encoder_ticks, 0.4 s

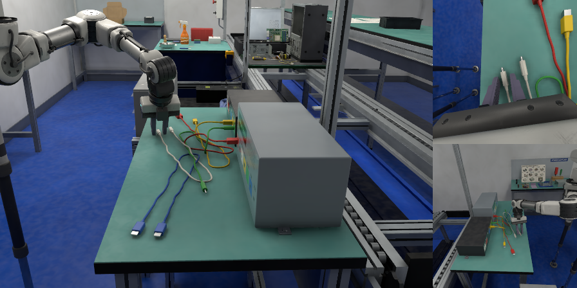R joints -67 101 101 121 -85 -96 -157, 628 140 16, -10 38 -92, 97 24 0, 23. Torso joints 619. Base. Camera 733 -1011 428, 6 93 -37, 100 -6 2
1289,3198,3196,3427,1077,951,256,23,619,0,0,2048

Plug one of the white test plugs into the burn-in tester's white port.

1289,3198,3196,3427,1076,951,256,0,619,0,0,2048
